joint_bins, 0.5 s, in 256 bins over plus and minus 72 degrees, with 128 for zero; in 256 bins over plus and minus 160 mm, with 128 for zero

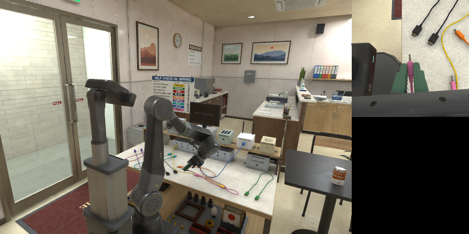R joints 23 15 98 35 87 -125, 362 -47 93, -4 64 -77, 100 6 0, 10. Torso joints 331. Base. Camera -555 -516 656, 83 50 -24, 51 -86 2

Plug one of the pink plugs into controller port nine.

132 121 123 136 118 158 0 128 128 128 128
